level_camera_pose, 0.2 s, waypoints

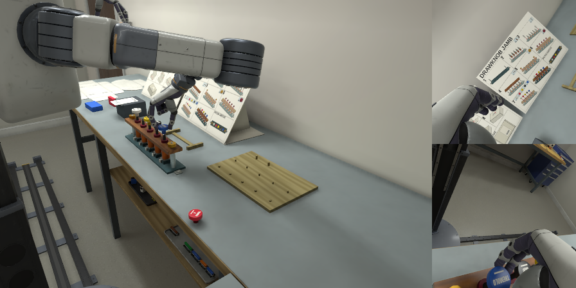R -175 369 947, -1 100 -2, -99 -1 12, 27, tips 15 25 124, 25 67 126, 7 67 125, -10 43 56, -22 42 51. L -434 76 1362, 0 100 0, -99 0 -13, 96, tips 15 12 123, 21 -106 124, 4 -106 125, -13 -107 122, -28 -104 102. Base. Camera 509, 0 42 91, 100 1 0
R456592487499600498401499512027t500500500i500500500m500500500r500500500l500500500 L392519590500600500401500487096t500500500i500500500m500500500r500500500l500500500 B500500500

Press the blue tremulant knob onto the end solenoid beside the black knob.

R456592487499600498401499512012t504530489i497482494m499486494r500499500
